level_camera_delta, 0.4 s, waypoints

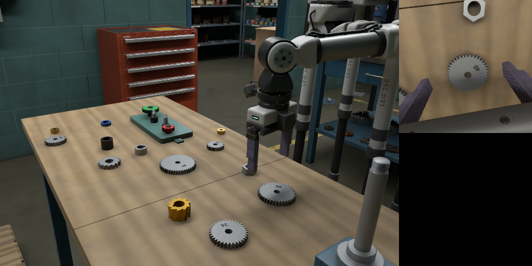R 154 331 673, 0 100 0, 76 -1 65, 100. Base. Camera 416, 0 38 93, 100 0 0

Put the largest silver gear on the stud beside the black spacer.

R516547479500500500500
